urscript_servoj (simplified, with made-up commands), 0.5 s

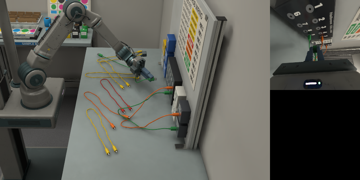R joints -34 36 -16 108 -92 59 61, 657 16 117, 64 -73 -24, 5 -27 96, 13. Torso joints 444. Base. Camera 495 -1257 968, 5 81 -59, 100 -3 4
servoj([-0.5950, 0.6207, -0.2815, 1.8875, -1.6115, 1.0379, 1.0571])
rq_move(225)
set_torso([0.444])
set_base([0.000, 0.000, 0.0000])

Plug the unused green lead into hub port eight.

servoj([-0.5714, 0.8883, -0.3203, 1.6666, -1.6052, 1.1598, 1.0317])
rq_move(254)
set_base([0.000, 0.000, -0.0001])
